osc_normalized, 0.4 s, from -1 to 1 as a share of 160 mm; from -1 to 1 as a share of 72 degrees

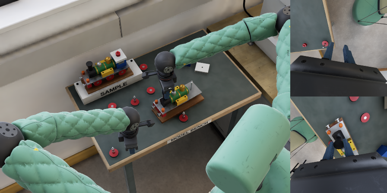R 662 -281 153, 0 0 -100, 89 -45 0, 29. L 555 11 171, 1 0 -100, -82 58 -1, 31. Base. Camera -73 438 1552, 45 -37 -81, -67 -74 -4

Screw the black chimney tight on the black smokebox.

[0.000, 0.000, 0.000, -0.001, 0.001, -0.630, 0.65, 0.000, 0.000, 0.000, 0.000, 0.000, 0.000, 0.44, 0.000, 0.000, 0.000]
